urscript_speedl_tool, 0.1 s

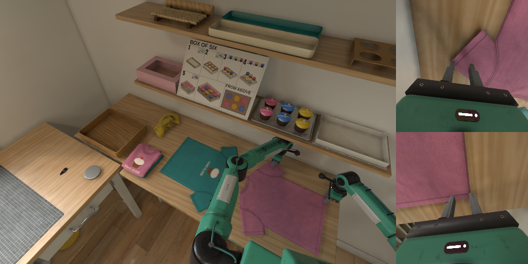R 717 1062 454, 0 100 0, 48 0 87, 34. L 483 1065 688, 0 100 0, -49 0 -87, 34. Base. Camera 1091, 0 75 66, 100 0 0

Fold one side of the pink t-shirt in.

speedl(in_tool([0.000, 0.000, 0.000, 0.00, 0.00, 0.00]), a=5) # right
rq_move(176) # right
speedl(in_tool([0.002, -0.001, 0.004, 0.00, 0.00, 0.00]), a=5) # left
rq_move(176) # left
set_base([0.000, 0.000, 0.00])
